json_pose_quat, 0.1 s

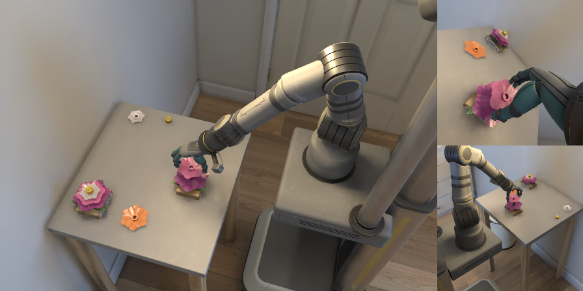R 427 129 102, 0 1 -100, 100 1 0, 66, tips 13 -1 104, 18 78 105, 3 78 105. Base. Camera 164 755 1131, 17 -57 -81, -96 -29 0
{"arm": {"position": [0.427, 0.129, 0.102], "rotation": [0.002, -0.703, -0.711, -0.002], "gripper": 0.066, "thumb": [0.013, -0.001, 0.104], "index": [0.018, 0.078, 0.105], "middle": [0.003, 0.078, 0.105]}, "base": [0.000, 0.000, 0.000]}

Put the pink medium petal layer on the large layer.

{"arm": {"position": [0.428, 0.129, 0.096], "rotation": [-0.002, -0.706, -0.708, 0.000], "gripper": 0.065, "thumb": [0.013, 0.001, 0.105], "index": [0.018, 0.077, 0.105]}}
